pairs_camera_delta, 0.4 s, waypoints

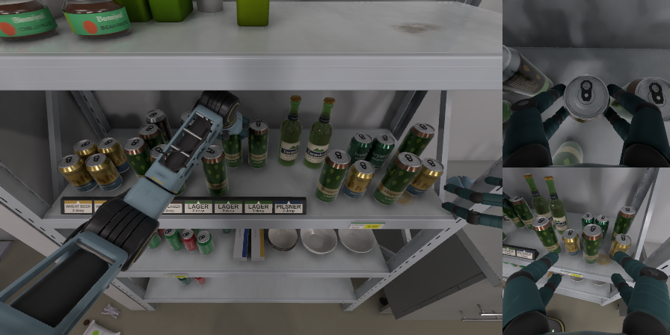R 425 51 421, -18 -22 96, 98 -14 15, 76, tips 19 -46 131, 19 46 131, -19 46 131, -19 -46 131. L -66 -114 689, 1 9 100, 100 0 0, 54, tips 19 35 131, 19 -35 131, -19 -32 131, -19 33 131. Base. Head 0 45. Camera 557, 0 -70 -71

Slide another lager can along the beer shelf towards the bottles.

R: position x=-47 y=-23 z=+30 rotation rx=-4.3 ry=+2.4 rz=+1.2 grip=+1 thumb thumb_x=+0 thumb_y=+0 thumb_z=+0 index index_x=+0 index_y=+0 index_z=+0 middle middle_x=+0 middle_y=+0 middle_z=+0 ring ring_x=+0 ring_y=+0 ring_z=+0 | L: position x=+0 y=+0 z=+1 rotation rx=-0.1 ry=+0.0 rz=-0.1 grip=+7 thumb thumb_x=+0 thumb_y=+5 thumb_z=+0 index index_x=+0 index_y=-5 index_z=+0 middle middle_x=+0 middle_y=-5 middle_z=+0 ring ring_x=+0 ring_y=+5 ring_z=+0 | base forward=+0 left=+0 turn_left=+0.0 | head pan=+0.1 tilt=+0.0
